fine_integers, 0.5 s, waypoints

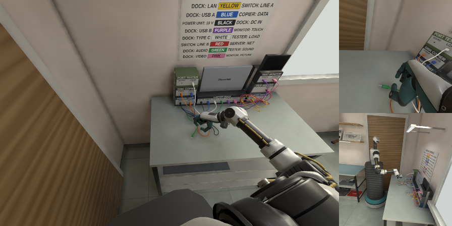R 432 -359 878, 5 35 -94, 88 43 20, 8, tips 18 30 106, 18 63 108, 6 44 74, -10 40 66, -22 39 60. Base. Head -21 47. Camera 68 -35 1498, 63 -25 -73, -37 -93 0
43239,-35890,87792,-15319,-25327,-4929,795,1780,3043,10644,1783,6311,10800,647,4365,7436,-998,3998,6614,-2156,3884,5968,0,0,0,-3750,8127

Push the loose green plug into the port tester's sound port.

45546,-35728,82510,-11618,-23886,-3139,821,1726,3020,10693,1713,6317,10801,644,4366,7446,-1002,3990,6615,-2135,3885,5971,1,-8,-3,-3765,8127
